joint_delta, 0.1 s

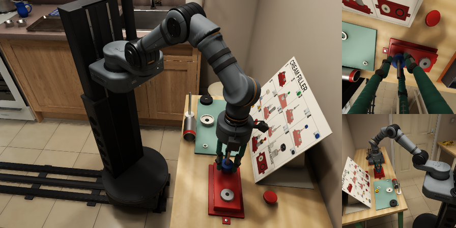R joints 5 2 46 83 -16 60 66, 648 -69 939, 0 0 -100, 100 0 0, 41. Torso joints 798. Base. Camera 863 -567 1615, -51 55 -66, 75 66 -2

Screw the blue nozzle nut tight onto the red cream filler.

R461551497506502491761492 B500500500
